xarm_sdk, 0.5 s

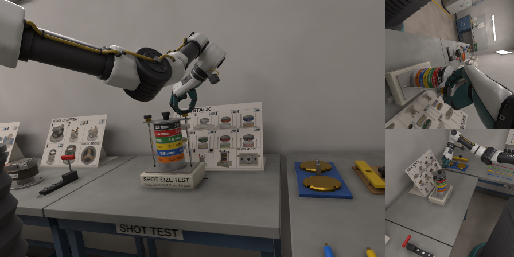R 504 -540 282, 52 4 -85, -6 100 1, 22, tips 15 28 124, 23 64 125, 7 65 125, -10 43 56, -22 41 51. Base. Camera -421 -513 367, 98 -5 -17, -7 -99 -11
arm.set_servo_cartesian([503.5, -540.2, 282.3, 179.3, 31.7, -177.2])
arm.set_gripper_position(196)
arm.move_thumb(14.6, 27.6, 124.0)
arm.move_index(23.5, 64.2, 125.0)
arm.move_middle(7.2, 65.3, 125.1)
arm.move_ring(-10.1, 42.8, 56.1)
arm.move_little(-21.8, 41.5, 50.7)
base.move(0.0, 0.0, 0.0)

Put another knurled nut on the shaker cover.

arm.set_servo_cartesian([506.6, -542.3, 283.0, 179.3, 31.8, -177.1])
arm.set_gripper_position(60)
arm.move_thumb(19.0, 56.9, 112.8)
arm.move_index(21.2, 49.7, 120.1)
arm.move_middle(5.2, 50.0, 118.2)
arm.move_ring(-10.5, 42.3, 55.9)
arm.move_little(-21.3, 41.0, 51.5)
base.move(-0.1, 0.1, 0.0)
